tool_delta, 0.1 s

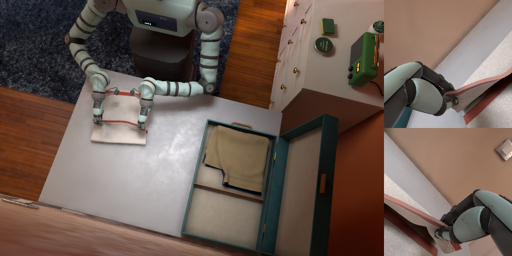R -350 1439 495, -6 87 -48, -11 -49 -87, 0, tips 13 31 105, 18 43 106, 2 40 106. L -146 1435 478, -4 94 -33, 12 33 93, 0, tips 13 -38 103, 18 -47 106, 3 -43 103. Base. Camera 1495, 6 95 31, 100 -7 0

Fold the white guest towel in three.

R499482499501500500501t505535481i497477487m502489493 L501516503505500500500t504476486i498521489m501506497 B500500500
